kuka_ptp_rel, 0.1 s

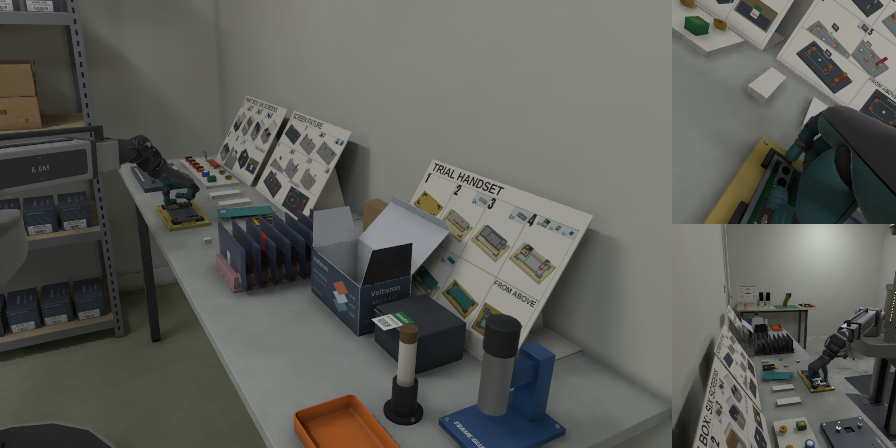R joints -57 85 64 -22 -50 49, 440 542 822, 0 16 -99, 93 35 5, 13, tips 17 25 104, 17 70 105, 7 36 83, -9 31 77, -17 31 68. Torso joints 558. Base. Camera 645 -1088 1345, 16 92 -35, 99 -16 2

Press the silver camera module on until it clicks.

PTP_REL {A1 -0.01, A2 0.13, A3 0.0, A4 0.04, A5 -0.13, A6 -0.06}
GRIP(12.7)
SET_middle({middle_x 0.0, middle_y 0.2, middle_z 1.5})
SET_little({little_x -0.2, little_y 0.4, little_z 1.0})
